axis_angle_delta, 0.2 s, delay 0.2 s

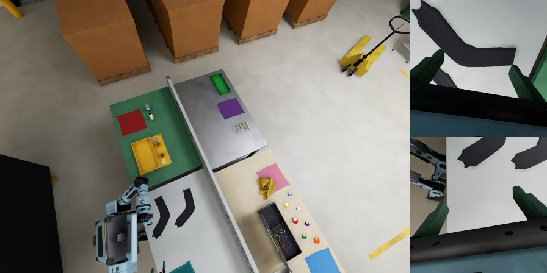R 368 -312 211, 6 68 -73, 91 27 32, 110. L 354 91 220, 0 0 -100, 0 100 0, 110. Base. Camera 789 85 1970, 13 35 -93, 97 -25 5

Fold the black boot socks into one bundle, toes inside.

right position: 2.6 2.4 -1.2; rotation: 0.62 0.68 -0.40 30.5
left position: 0.0 0.0 0.0; rotation: 0.79 0.61 -0.02 0.1
base: 0.0 0.0 0.0
